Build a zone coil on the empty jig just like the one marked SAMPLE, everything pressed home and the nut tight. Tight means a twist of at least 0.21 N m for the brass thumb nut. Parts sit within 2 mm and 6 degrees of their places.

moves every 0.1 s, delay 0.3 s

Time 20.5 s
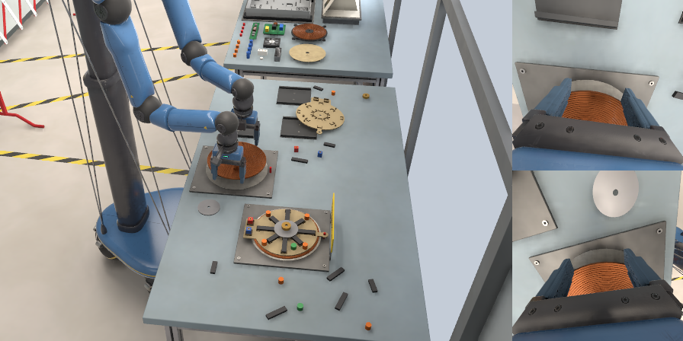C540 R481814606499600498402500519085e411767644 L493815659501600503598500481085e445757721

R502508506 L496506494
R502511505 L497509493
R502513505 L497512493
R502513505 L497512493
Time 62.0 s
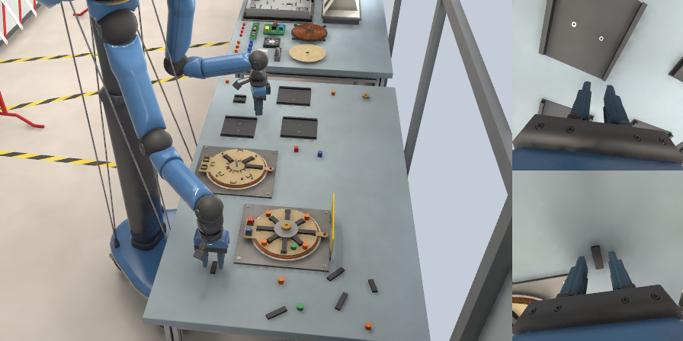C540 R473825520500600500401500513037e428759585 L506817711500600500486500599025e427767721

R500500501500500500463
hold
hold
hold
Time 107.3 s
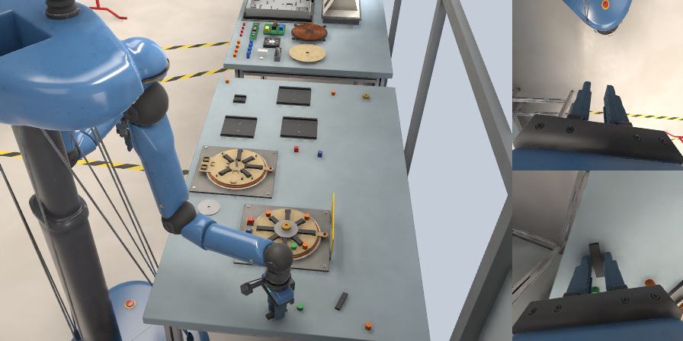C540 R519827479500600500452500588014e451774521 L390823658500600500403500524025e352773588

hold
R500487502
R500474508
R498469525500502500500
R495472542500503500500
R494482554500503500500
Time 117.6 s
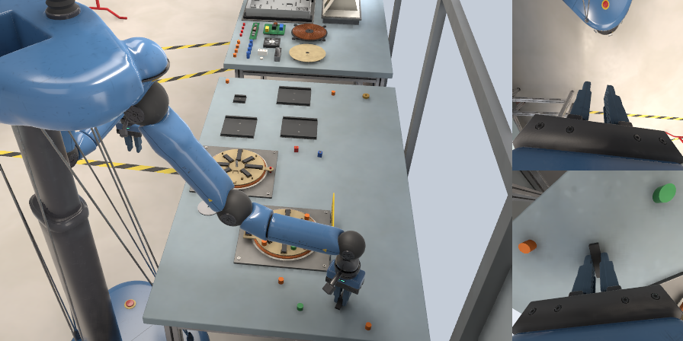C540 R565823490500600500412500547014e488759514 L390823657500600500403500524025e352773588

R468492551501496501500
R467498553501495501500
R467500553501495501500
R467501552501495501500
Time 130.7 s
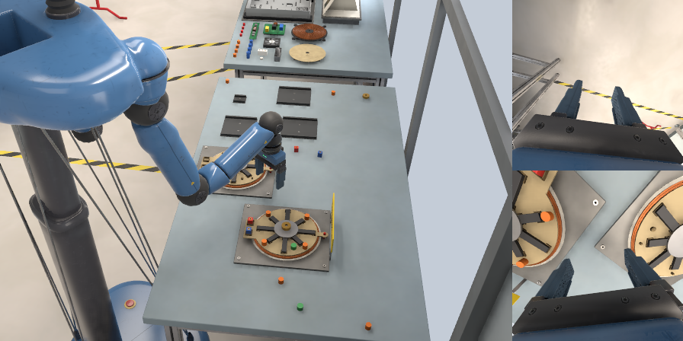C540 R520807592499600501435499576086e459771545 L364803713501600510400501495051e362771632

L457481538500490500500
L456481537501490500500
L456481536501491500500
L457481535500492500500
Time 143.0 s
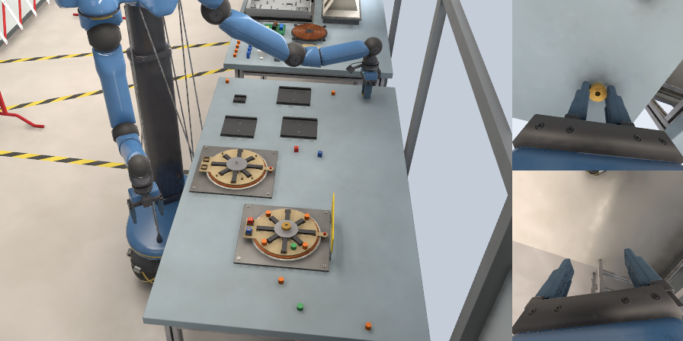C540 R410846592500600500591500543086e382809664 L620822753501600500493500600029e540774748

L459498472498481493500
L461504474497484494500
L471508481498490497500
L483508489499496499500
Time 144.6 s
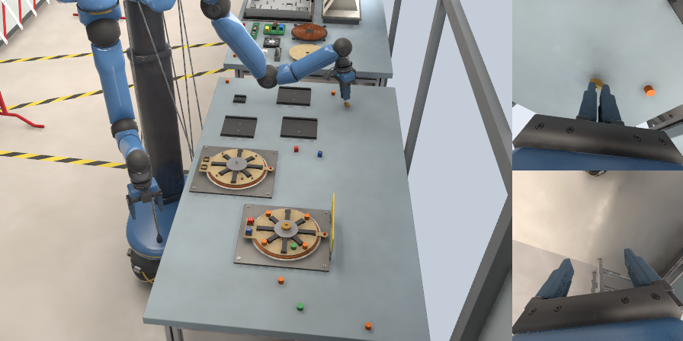C540 R409839592500600500591500543086e382802664 L597814737515599499462507592000e516791741

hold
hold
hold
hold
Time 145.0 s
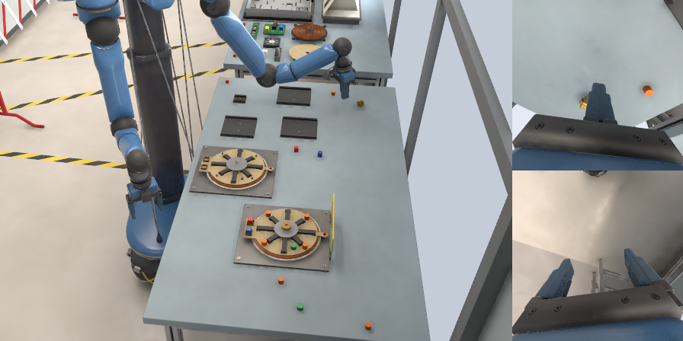C540 R409840592500600500591500543086e382804664 L597815737515599499462507592000e516793741

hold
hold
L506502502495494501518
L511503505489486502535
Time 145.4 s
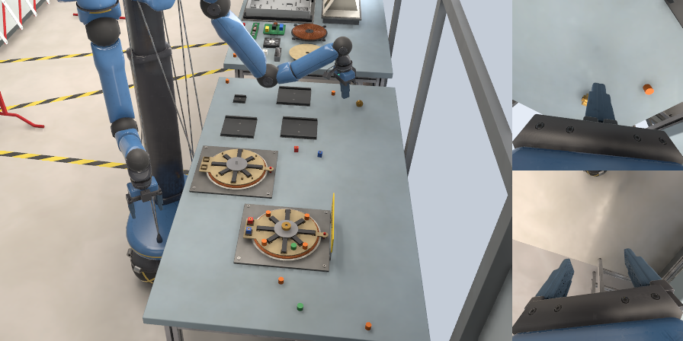C540 R409840592500600500591500543086e382803664 L597815737515599499462507592000e516792741

L513502506484478505500
L512501504479472508540
L512501503477470510537
L511501504477470512500
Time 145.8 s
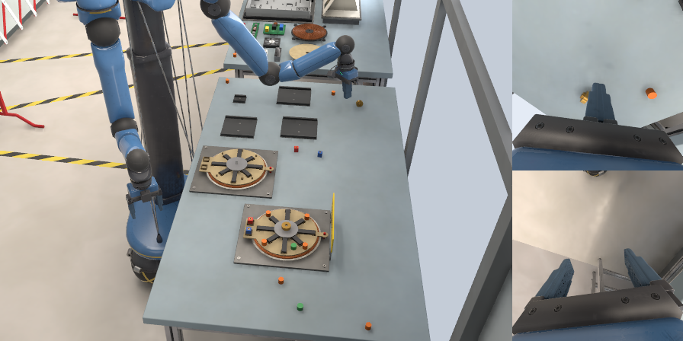C540 R409840592500600500591500543086e382803664 L601817739512598484439520577012e519790744

L511500504478471515500
L512500503478471517500
L512501503479473519500
L511502504481475519500
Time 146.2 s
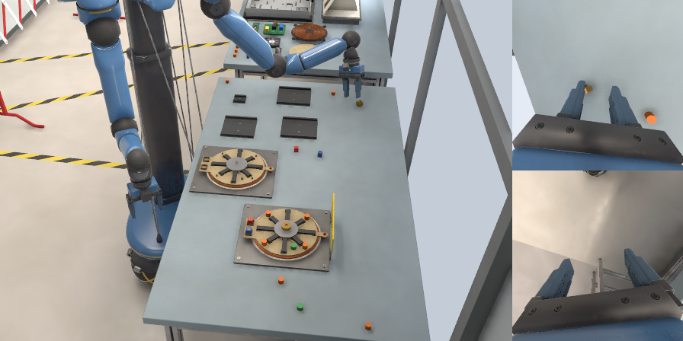C540 R409840592500600500591500543086e382803664 L606817740507591459411525539042e525785752

L511504506486482515500
L510506506491490510500
L506503503496495504500
hold
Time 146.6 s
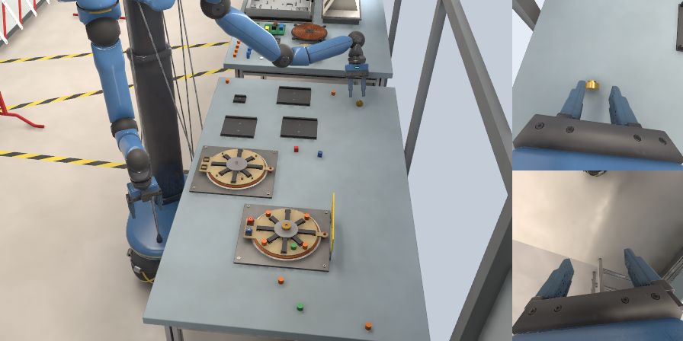C540 R409840592500600500591500543086e382803664 L611818742503577436400504500042e531777760

L500500500
hold
L500500500
L500504498
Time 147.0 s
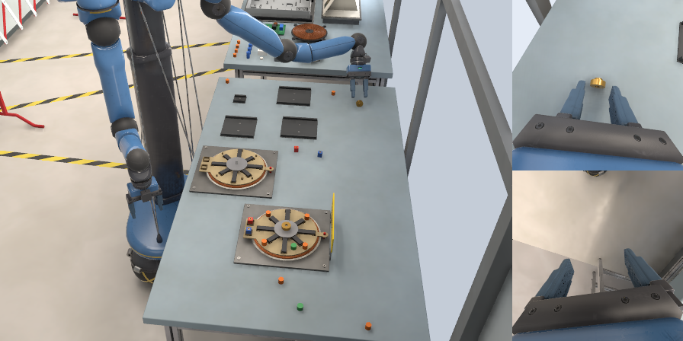C540 R409840592500600500591500543086e382803664 L612819743503575434400500496042e533775761

L500508496
L500509494
L500509494
L500508494
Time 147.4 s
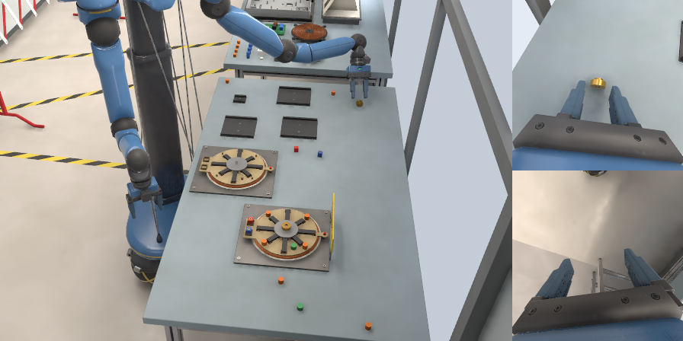C540 R409840592500600500591500543086e382803664 L612821742503575434400501496042e533775761

L500507494
L500504496
hold
hold
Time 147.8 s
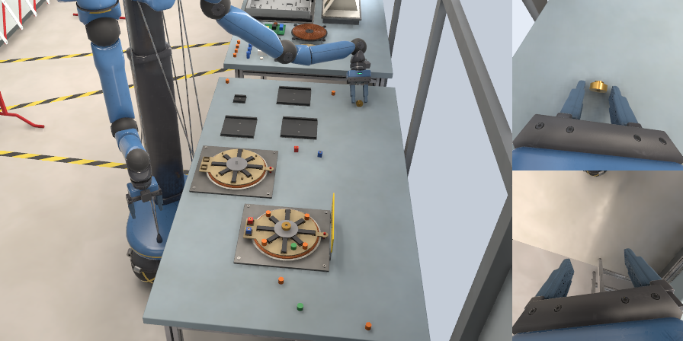C540 R409840592500600500591500543086e382803664 L613825739503575434400500496042e533775759

L500500500500500500460
L500500500500500500460
L500499500500500500460
hold
L499500500500500500462
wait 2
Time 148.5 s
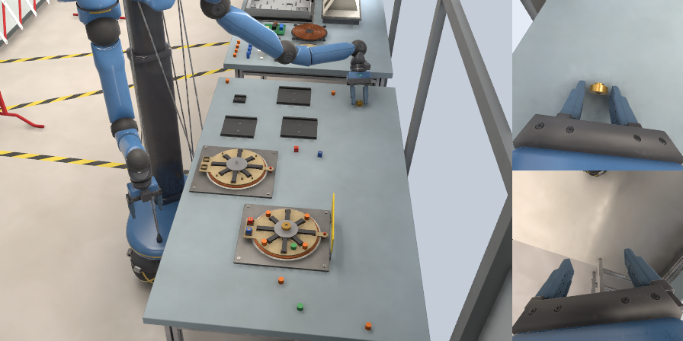C540 R409840592500600500591500543086e382803664 L613825739503575434400500496030e533775759

hold
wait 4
L500493500502500501500
L500488500505500501500
L500490500511500500500
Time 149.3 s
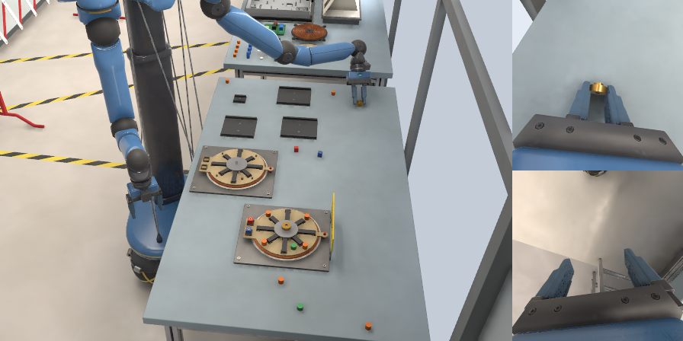C540 R409840592500600500591500543086e382803664 L613825739503575434400501496027e533776759

L500496500515500500500
L500499500517500501500
L500500500517500501500
L500500500517500501500
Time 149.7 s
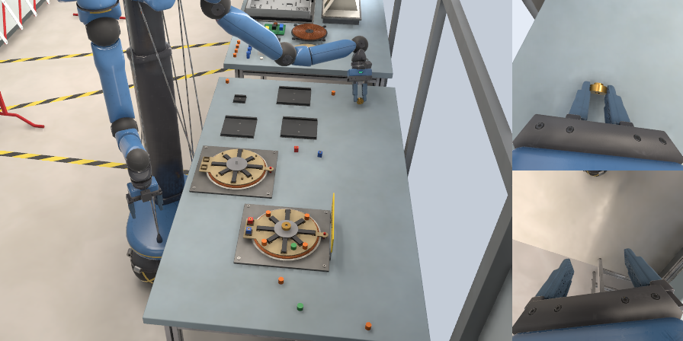C540 R409840592500600500591500543086e382803664 L613822739503586449400500495027e532777756

L500499500517500501500
L500499500518500500500
L500499500518500500500
L500500500517500501500
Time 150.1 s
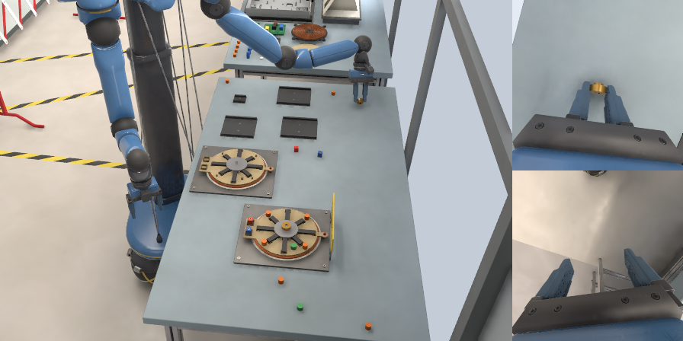C540 R409840592500600500591500543086e382803664 L613822739501595470400500495027e533777749

L500500500517500501500
L500500500517500501500
L500499500518500500500
L500499500518501500500
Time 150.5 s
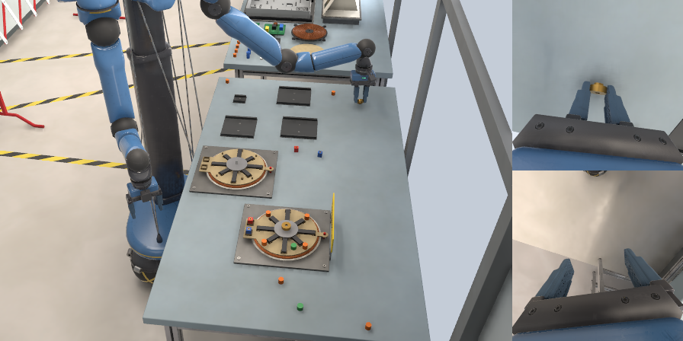C540 R409840592500600500591500543086e382803664 L613822739500600499400500495027e534777742

L499500500517500501500
L499500500517500501500
L500500500517500500500
L500499500517500500500
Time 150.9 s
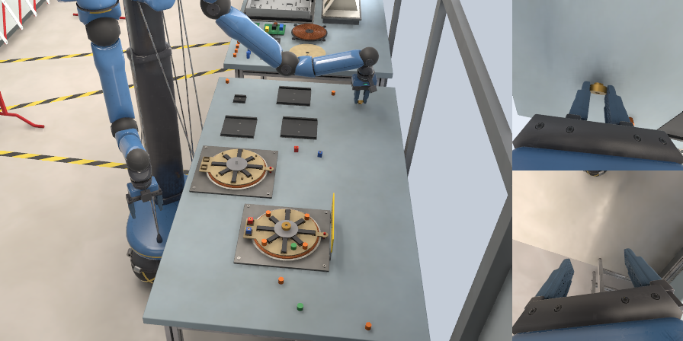C540 R409840592500600500591500543086e382803664 L613822739499597522400500495027e535775735

L500499500517500501500
L500503500515500501500
L500507500511500500500
L499508500
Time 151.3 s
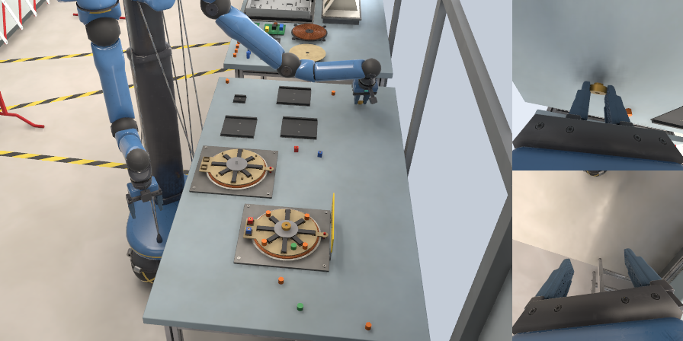C540 R409840592500600500591500543086e382803664 L613822739498588547400500495027e536773728

L500506500
L500503501500500500500
L500502501500500500515
hold
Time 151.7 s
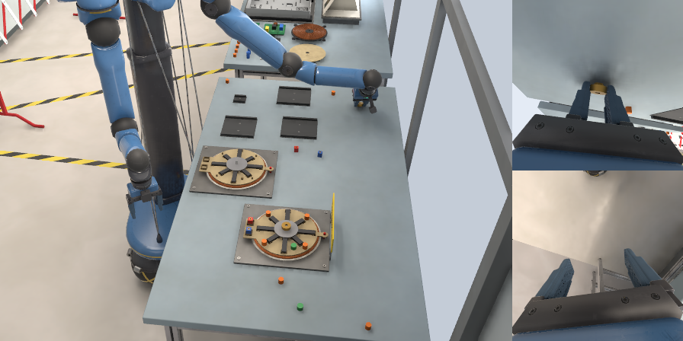C540 R409840592500600500591500543086e382803664 L613825739497583556400500495027e537771726

hold
hold
hold
hold
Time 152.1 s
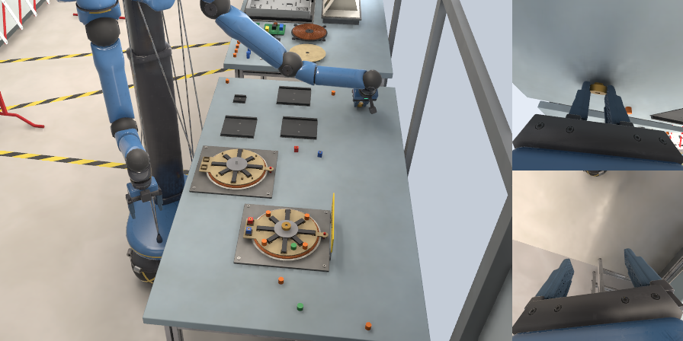C540 R409840592500600500591500543086e382803664 L613825739497583556400500495041e537771725

hold
hold
hold
L500489500499501500500
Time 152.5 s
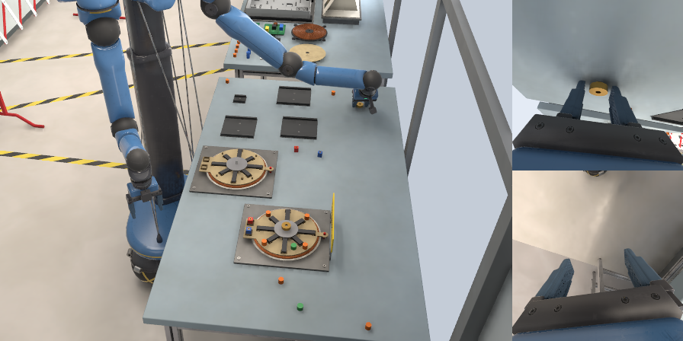C540 R409840592500600500591500543086e382803664 L613825739497583556400500495042e537771726

L500479500496503501507
L499484499485508504500
L499495497474515506509
L500500496470518506500
L501501496470518504500
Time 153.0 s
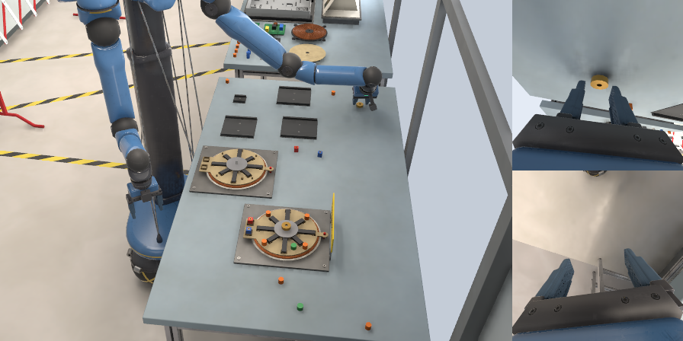C540 R409840592500600500591500543086e382803664 L613820739498586551400498499042e535773728

L501502498476515502500
L500503500484510501500
L499502500492505500500
hold
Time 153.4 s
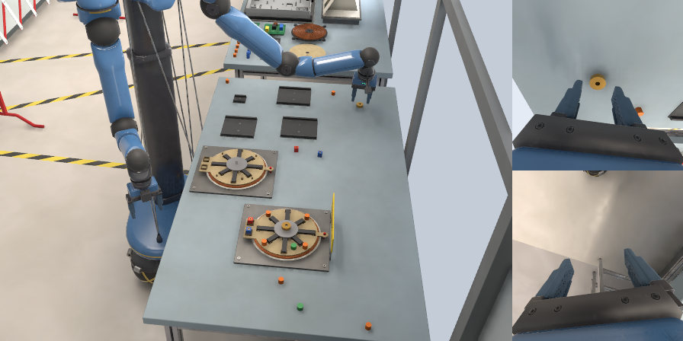C540 R409840592500600500591500543086e382803664 L613820737500599511404497526051e534776738

hold
hold
L501506500
L501512500500501501500
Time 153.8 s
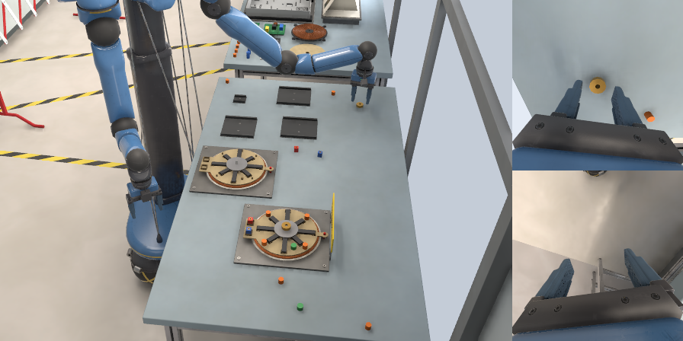C540 R409840592500600500591500543086e382803664 L613821737501600500406500533051e534777740

L500514500
L500511500
L499507500
hold
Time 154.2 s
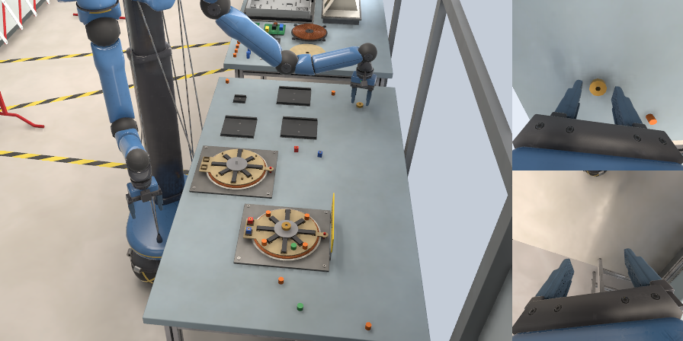C540 R409840592500600500591500543086e382803664 L613824737500600500406500534051e534777740

hold
L500499500500500500460
L500500500500500500460
L500500500500500500460
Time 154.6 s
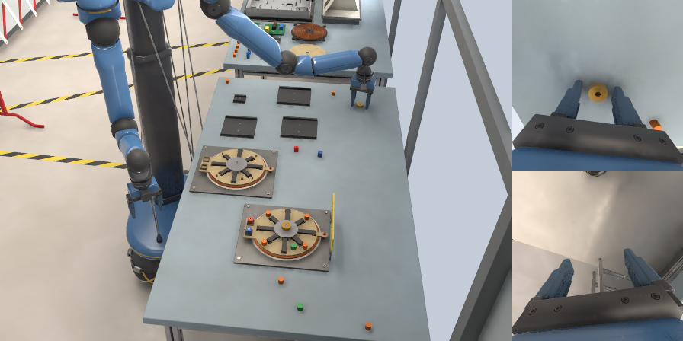C540 R409840592500600500591500543086e382803664 L613827737500600500406500534051e534777740

hold
hold
L500499500500500500465
hold
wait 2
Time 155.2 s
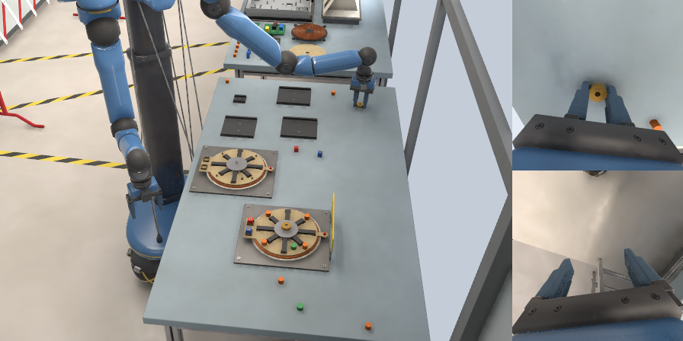C540 R409840592500600500591500543086e382803664 L613827737500600500406500534029e534777740

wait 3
L497489495
L492479488500499500500
L483480473500498500500
L476486462500498500500
L479495465500498500500
